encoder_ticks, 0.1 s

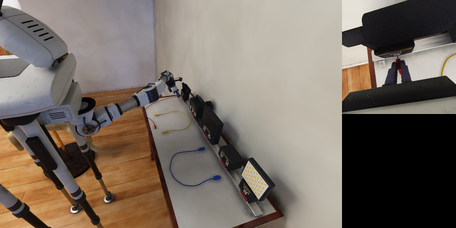R joints -15 98 -106 54 76 -71 74, 866 439 73, 52 0 -86, 0 -100 0, 11. Torso joints 590. Base. Camera 459 -693 805, 23 75 -62, 96 -28 2
1880,3160,837,2663,2913,1246,2890,11,590,0,0,2048

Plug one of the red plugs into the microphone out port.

1870,3152,839,2632,2913,1251,2871,0,590,0,0,2048
